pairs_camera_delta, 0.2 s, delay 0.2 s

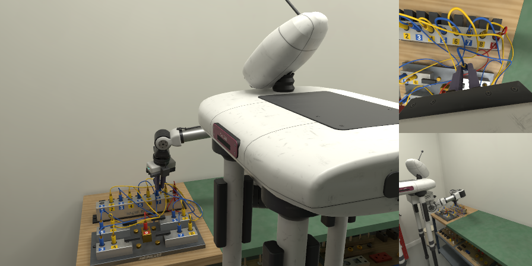R -166 221 1419, -11 87 47, 82 -18 54, 13. Base. Camera 774, -2 -96 -29

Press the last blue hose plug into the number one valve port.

position x=-99 y=+9 z=-21 rotation rx=+9.7 ry=+10.8 rz=+8.7 grip=-13 | base forward=+0 left=+0 turn_left=+0.0
